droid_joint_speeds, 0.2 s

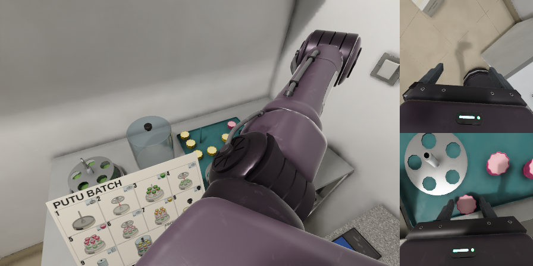R joints 41 108 -137 115 21 -24 -55, 65 -522 34, 20 -27 -94, -80 -59 0, 60. L joints 22 2 15 76 -55 -93 40, 558 263 84, 10 0 -99, 0 -100 0, 110. Torso joints 854. Base. Head -66 45. Camera 87 -78 748, 28 -65 -70, -92 -40 0

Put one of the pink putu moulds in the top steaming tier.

[0.01, -0.01, -0.01, 0.00, 0.01, -0.03, 0.00, 0.45, 0.01, 0.00, -0.01, -0.01, 0.01, 0.00, 0.00, 0.00, 0.000, 0.000, 0.000, 0.00, 0.00, 0.00]
